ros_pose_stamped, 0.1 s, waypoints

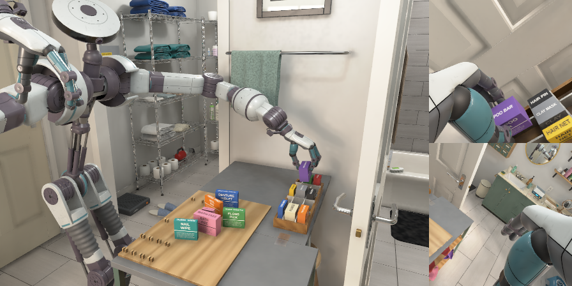R 405 -563 1390, 0 0 -100, 100 0 0, 119, tips 21 -14 152, 30 130 154, 6 130 155. L 908 288 973, 15 5 -99, -98 13 -14, 33, tips 22 -32 153, 33 -85 154, 9 -85 154. Base. Camera 951 -1081 1490, -31 90 -29, 95 32 -1
right_pose: {position: {x: 0.4054, y: -0.5628, z: 1.3902}, orientation: {x: -0.707, y: -0.707, z: -0.001, w: 0.001}}
right_gripper: {position: 0.1190}
right_thumb: {thumb_x: 0.0213, thumb_y: -0.0136, thumb_z: 0.1519}
right_index: {index_x: 0.0300, index_y: 0.1296, index_z: 0.1536}
right_middle: {middle_x: 0.0057, middle_y: 0.1303, middle_z: 0.1545}
left_pose: {position: {x: 0.9084, y: 0.2879, z: 0.9727}, orientation: {x: -0.658, y: 0.749, z: -0.031, w: 0.075}}
left_gripper: {position: 0.0334}
left_thumb: {thumb_x: 0.0217, thumb_y: -0.0315, thumb_z: 0.1526}
left_index: {index_x: 0.0333, index_y: -0.0854, index_z: 0.1542}
left_middle: {middle_x: 0.0091, middle_y: -0.0853, middle_z: 0.1541}
base: {forward: 0.0000, left: 0.0000, turn_left: 0.000}

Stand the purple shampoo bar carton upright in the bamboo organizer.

right_pose: {position: {x: 0.4050, y: -0.5630, z: 1.3897}, orientation: {x: -0.707, y: -0.707, z: 0.000, w: 0.000}}
left_pose: {position: {x: 0.9083, y: 0.2880, z: 0.9626}, orientation: {x: -0.659, y: 0.748, z: -0.028, w: 0.074}}
left_gripper: {position: 0.0189}
left_thumb: {thumb_x: 0.0225, thumb_y: -0.0478, thumb_z: 0.1481}
left_index: {index_x: 0.0324, index_y: -0.0770, index_z: 0.1524}
left_middle: {middle_x: 0.0087, middle_y: -0.0767, middle_z: 0.1513}
base: {forward: -0.0001, left: -0.0002, turn_left: 0.000}
